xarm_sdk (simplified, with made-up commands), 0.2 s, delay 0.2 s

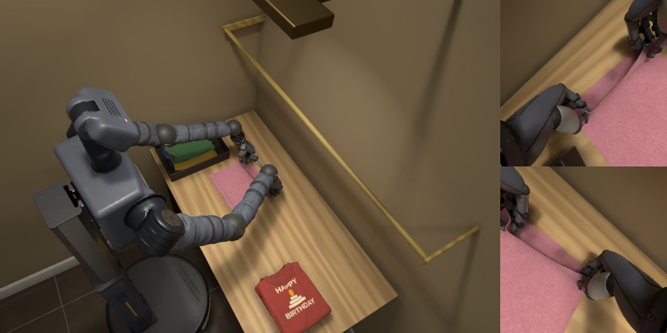R 614 -68 830, -33 12 -94, 94 1 -33, 0, tips 16 44 123, 21 56 126, 4 56 125, -12 50 122, -28 53 109. L 633 120 830, -35 0 -94, -89 32 33, 0, tips 15 -46 121, 21 -57 125, 4 -56 124, -13 -53 121, -28 -55 109. Base. Camera -48 -697 2248, 39 44 -81, 78 -62 4
right.set_servo_cartesian([614.5, -67.9, 830.2, -160.3, -6.8, 88.4])
right.set_gripper_position(0)
right.move_thumb(16.0, 43.5, 122.6)
right.move_index(20.7, 56.4, 125.9)
right.move_middle(4.5, 56.3, 124.6)
right.move_ring(-12.0, 50.4, 122.0)
right.move_little(-28.0, 52.8, 108.9)
left.set_servo_cartesian([633.2, 120.4, 830.2, 160.5, -6.7, -107.7])
left.set_gripper_position(0)
left.move_thumb(14.8, -45.9, 121.0)
left.move_index(20.6, -56.7, 124.7)
left.move_middle(3.6, -56.4, 123.9)
left.move_ring(-12.9, -53.0, 121.3)
left.move_little(-27.9, -54.9, 109.4)
base.move(0.0, 0.0, 0.0)

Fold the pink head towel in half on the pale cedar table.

right.set_servo_cartesian([617.1, -68.0, 830.1, -163.1, -7.2, 88.4])
right.set_gripper_position(84)
right.move_thumb(15.0, 33.5, 124.6)
right.move_index(21.0, 59.9, 125.9)
right.move_middle(4.4, 60.0, 125.6)
right.move_ring(-12.5, 59.7, 121.9)
right.move_little(-27.0, 60.7, 108.9)
left.set_servo_cartesian([636.0, 119.7, 830.9, 163.5, -7.0, -107.6])
left.move_thumb(15.5, -41.9, 122.3)
left.move_index(20.9, -55.4, 124.5)
left.move_middle(4.1, -58.0, 124.5)
left.move_ring(-12.9, -56.9, 121.3)
left.move_little(-27.9, -58.9, 109.4)
